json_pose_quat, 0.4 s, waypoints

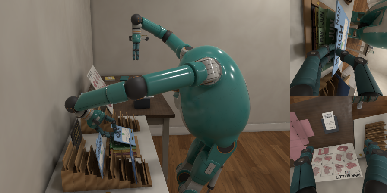R 386 -343 368, 1 0 -100, 0 100 0, 126, tips 0 -75 146, 12 74 147, -12 74 147. L 452 239 88, -71 -27 -65, -63 -17 76, 0, tips 0 1 143, 12 -15 149, -12 -15 149. Base. Camera 285 1313 576, 2 -96 -28, -100 -3 1
{"right": {"position": [0.386, -0.343, 0.368], "rotation": [0.003, -0.001, 1.000, -0.002], "gripper": 0.126, "thumb": [0.000, -0.075, 0.146], "index": [0.012, 0.074, 0.147], "middle": [-0.012, 0.074, 0.147]}, "left": {"position": [0.452, 0.239, 0.088], "rotation": [0.353, 0.731, -0.538, -0.227], "gripper": 0.000, "thumb": [0.000, 0.001, 0.143], "index": [0.012, -0.015, 0.149], "middle": [-0.012, -0.015, 0.149]}, "base": [0.000, 0.000, 0.000]}

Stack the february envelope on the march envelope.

{"right": {"position": [0.386, -0.343, 0.367]}, "left": {"gripper": 0.018, "thumb": [0.000, 0.003, 0.141], "index": [0.012, -0.032, 0.149], "middle": [-0.012, -0.032, 0.149]}}
